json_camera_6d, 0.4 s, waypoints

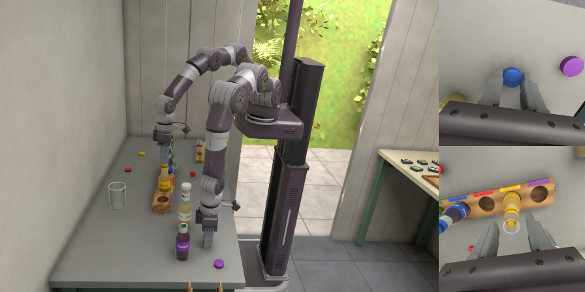R -221 47 1286, -8 91 40, 6 40 -91, 46. L -40 322 1086, -8 92 39, 6 40 -91, 31. Base. Camera 744, 8 -92 -39
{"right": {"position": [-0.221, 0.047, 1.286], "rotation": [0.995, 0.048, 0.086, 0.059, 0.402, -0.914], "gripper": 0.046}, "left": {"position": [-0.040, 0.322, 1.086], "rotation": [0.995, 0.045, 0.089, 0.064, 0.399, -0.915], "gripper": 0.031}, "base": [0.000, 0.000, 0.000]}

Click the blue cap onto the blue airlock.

{"right": {"position": [-0.219, 0.000, 1.321], "rotation": [0.996, 0.052, 0.075, 0.047, 0.403, -0.914], "gripper": 0.046}, "left": {"position": [-0.044, 0.240, 1.073], "rotation": [0.996, 0.044, 0.083, 0.060, 0.388, -0.920], "gripper": 0.022}, "base": [0.001, 0.000, 0.000]}
